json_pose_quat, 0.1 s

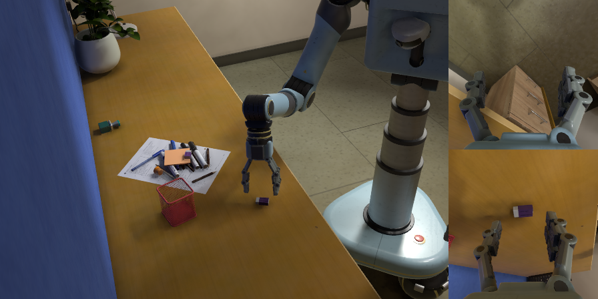R 585 -291 43, 32 16 -93, -29 96 6, 67. L 613 241 82, -5 0 -100, 0 100 0, 104. Camera 1462 111 914, -69 -40 -60, -45 89 -7
{"right": {"position": [0.585, -0.291, 0.043], "rotation": [0.175, -0.138, 0.973, 0.057], "gripper": 0.067}, "left": {"position": [0.613, 0.241, 0.082], "rotation": [0.024, 0.000, -1.000, 0.001], "gripper": 0.104}}

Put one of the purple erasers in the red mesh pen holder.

{"right": {"position": [0.589, -0.287, 0.027], "rotation": [0.175, -0.140, 0.973, 0.057], "gripper": 0.051}}
